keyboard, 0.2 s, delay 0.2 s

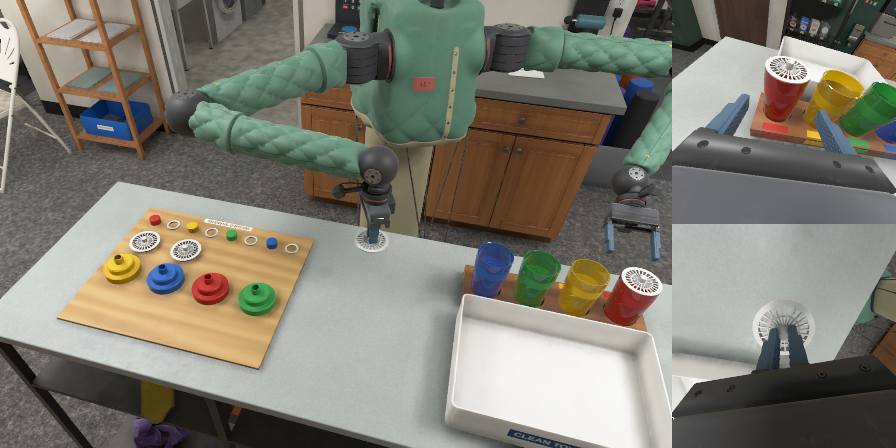R 97 806 841, 0 100 0, -16 0 99, 13. L 738 834 819, -24 34 -91, -97 0 25, 92. Base. Camera 987, 1 67 74, 100 -1 0

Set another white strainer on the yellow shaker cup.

R> d45 r5 s8 x4
